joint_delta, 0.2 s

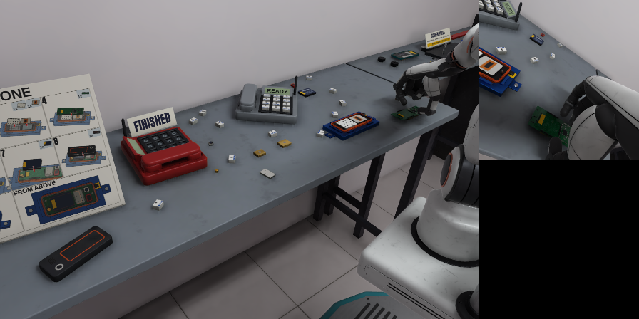R joints 66 4 120 34 47 -95, 367 -406 26, 1 0 -100, 96 -28 0, 28, tips 23 32 155, 23 101 156, 9 62 105, -14 57 93, -30 56 84. Torso joints 385. Base. Camera -55 822 616, 57 -59 -56, -71 -71 2

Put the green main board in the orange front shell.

R507506494499496498500t500500500i499501500m500500500r500500500l500500499 B500500500
